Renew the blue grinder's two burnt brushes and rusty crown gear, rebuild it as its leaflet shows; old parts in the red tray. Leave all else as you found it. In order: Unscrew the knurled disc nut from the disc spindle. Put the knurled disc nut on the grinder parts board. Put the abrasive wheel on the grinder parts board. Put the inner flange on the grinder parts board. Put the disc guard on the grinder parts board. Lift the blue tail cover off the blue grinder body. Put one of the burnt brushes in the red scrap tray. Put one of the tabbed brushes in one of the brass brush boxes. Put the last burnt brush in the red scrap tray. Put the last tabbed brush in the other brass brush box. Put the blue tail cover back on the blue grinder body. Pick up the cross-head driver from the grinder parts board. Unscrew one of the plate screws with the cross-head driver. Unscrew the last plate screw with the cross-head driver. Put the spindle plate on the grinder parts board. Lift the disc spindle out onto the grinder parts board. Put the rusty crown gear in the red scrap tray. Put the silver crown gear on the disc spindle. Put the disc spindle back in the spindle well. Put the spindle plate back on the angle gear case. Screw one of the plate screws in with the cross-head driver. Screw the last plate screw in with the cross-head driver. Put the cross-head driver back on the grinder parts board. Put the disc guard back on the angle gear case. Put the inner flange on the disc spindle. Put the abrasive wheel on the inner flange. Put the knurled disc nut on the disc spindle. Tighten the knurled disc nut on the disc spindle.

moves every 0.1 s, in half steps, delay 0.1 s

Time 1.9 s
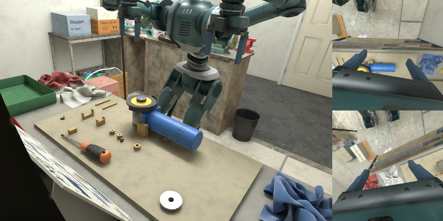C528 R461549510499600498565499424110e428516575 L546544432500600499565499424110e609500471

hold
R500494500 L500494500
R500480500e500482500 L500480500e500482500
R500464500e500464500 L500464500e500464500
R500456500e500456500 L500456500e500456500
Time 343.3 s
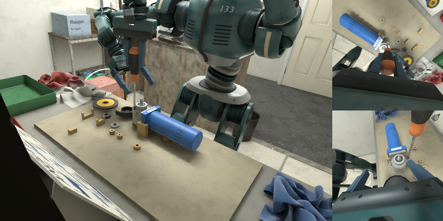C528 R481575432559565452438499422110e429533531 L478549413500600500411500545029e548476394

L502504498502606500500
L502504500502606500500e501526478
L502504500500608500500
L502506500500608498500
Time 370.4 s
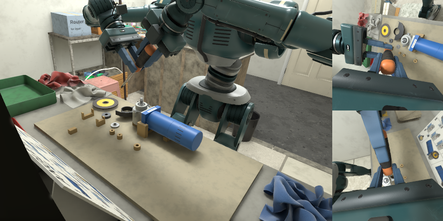C528 R481551409556570455438499422026e426527504 L485542407450577539561563452040e582515362

hold
hold
hold
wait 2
L509484491
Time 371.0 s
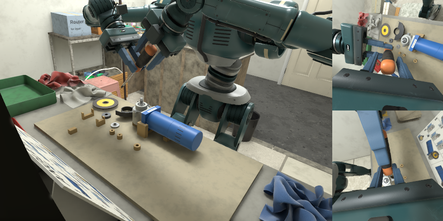C528 R481551409556570455438499422026e426527504 L485542407450577538561563452052e582515362

R496502499502500502500 L520466483500502500500e522482499
R482520487510500513500 L527458478
R468540472516498524500e505478451 L527462478
R453556458521496529500 L527462478
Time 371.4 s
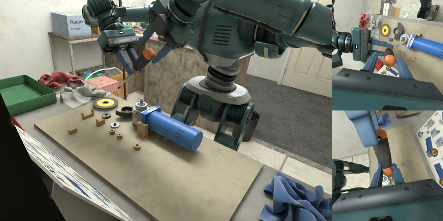C528 R477555406549577460438498421026e426525499 L490534403450577539561563452052e587511362

R442566450521496529500 L527462480502498500500
R439572446521496529500 L532472481509488495500
R441576446521496531500 L539486480517476489500
R441578446521496531500 L549502478520472487500
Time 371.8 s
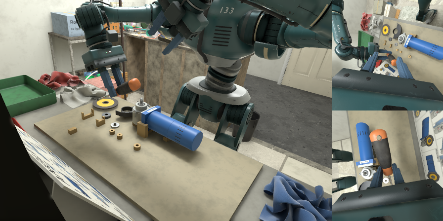C528 R465571395532592475442498419026e431524482 L497528398449577539567564462052e595510362

R441580446519498530500 L556512480520472485500e563506503
R442582448521498529500 L558522483520472485500e566508506
R444584452521496529500 L558526485520472487500e566514510
R452582463521494529500 L558530483520472487500e567516514
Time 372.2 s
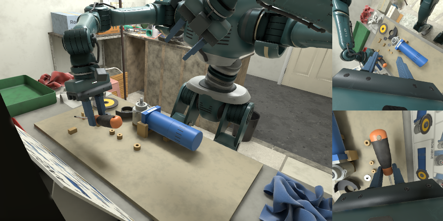C528 R452589383511599491444499417026e442526463 L509532395448576540579560488052e609513364

R462572473520496527500 L556530484520474485500e565514517
R478556487513498518500 L555532486522474485500
R495540497 L554534484520472485500
R500530502 L555534486520472485500
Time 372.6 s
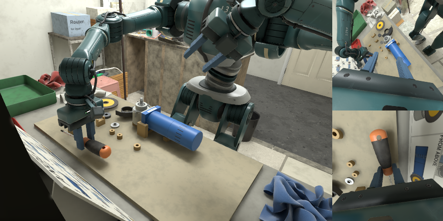C528 R447601380498600501446500416026e452531454 L522539391448575541585551514052e623516368

R500520502 L555534486520474487500
R500510500 L554536484520474487500
L554536484522472485500
L554534484522472485500
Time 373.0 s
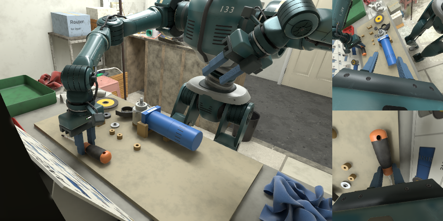C528 R447604380498600501446499416026e452533454 L534547388447574542584538540052e636519376

L554536484520474485500
L555536486520474485500
L553532488522474485500
L547530489522474485500
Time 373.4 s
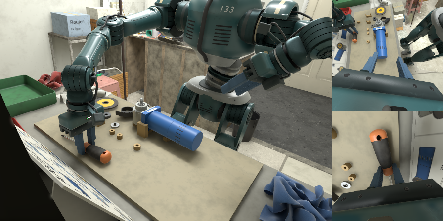C528 R447604380498600501446499416026e452533454 L545554385446573543577520561052e647520384

L541528490520474485500
L533522491522474485500
L523516493520476487500
L512510496513486490500
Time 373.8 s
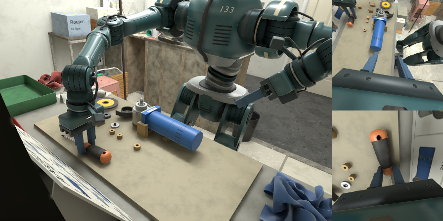C528 R447604380498600501446499416026e452533454 L553559383445571544564502577052e652520390

hold
L500500500500500500500
hold
R500500500500500500522
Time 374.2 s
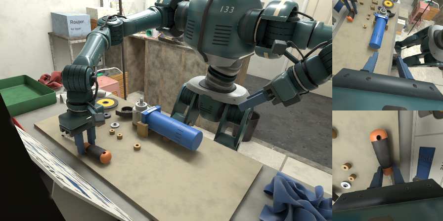C528 R447604380498600501446500416026e452533454 L553560383446571544562499578052e652520390

hold
hold
hold
hold
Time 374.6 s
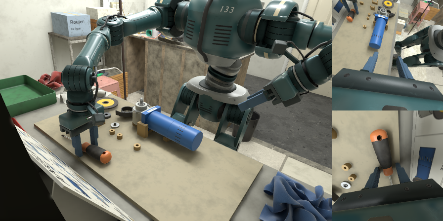C528 R447604380498600501446500416048e452533454 L553560383446571544563499578052e652520390

hold
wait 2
R500484498
R500466498
R500458500
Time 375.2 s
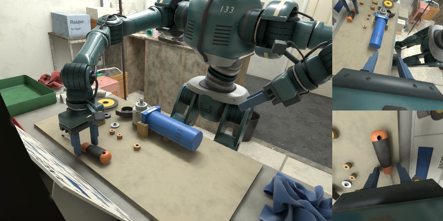C528 R447600380498600501446499416048e451531454 L553560383446571544563499578052e652520390

R503460504500500500514
R509456523500502500500
R515454546
R520460568500504500500
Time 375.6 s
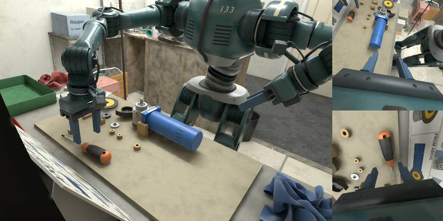C528 R449591385498600500445499416062e445525460 L553560383446571544563499578052e652520390

R526470581
R528480591502504500500
R528486595502504500500
R528492593502504498500
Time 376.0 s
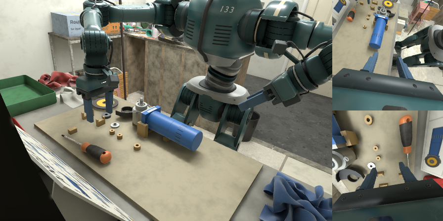C528 R455585404497600500443498418062e434521476 L553560383446571544563499578052e652520390

R528494593502504498500
R526496595502504500500
R524500595502504500500
R524506593
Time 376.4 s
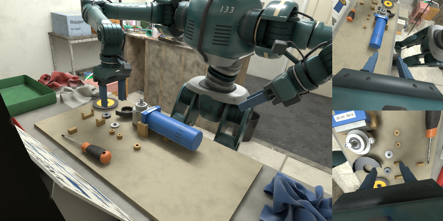C528 R460584424497600500441499420062e428520491 L553560383446571544563499578052e652520390

R526510591502504498500e488498567
R523522575
R516532556500504500500
R509530531 L500500498
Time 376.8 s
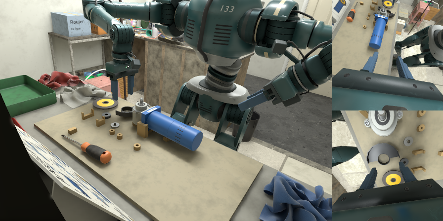C528 R465589440498600500438499421062e426521504 L553560383446571544563499578052e652520390

R501522510
R500512500
hold
hold
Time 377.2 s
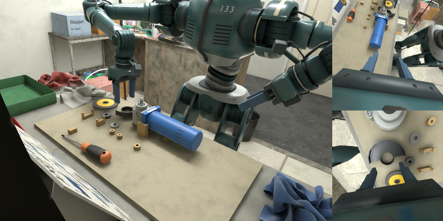C528 R465592442498600500438499421062e425523504 L553560383446571544563499578052e652520390

hold
R500522498
R500542498
R498542500
R498530498
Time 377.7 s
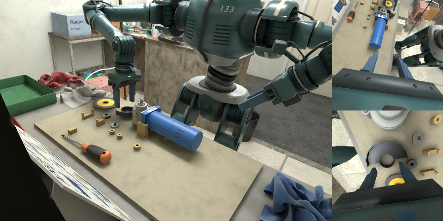C528 R465598441498600501438499421062e426526503 L553560383446571544563499578052e652520390

R500524498
R500524500
hold
R500504500
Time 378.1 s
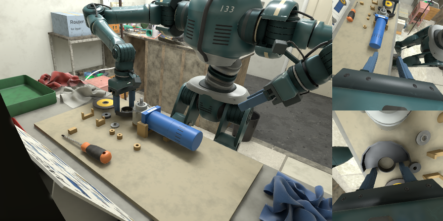C528 R465603441498600500438499421062e426528503 L553560383446571544563499578052e652520390

hold
hold
R500500502502500500460
R500500502502500500460
R500500500500500500460
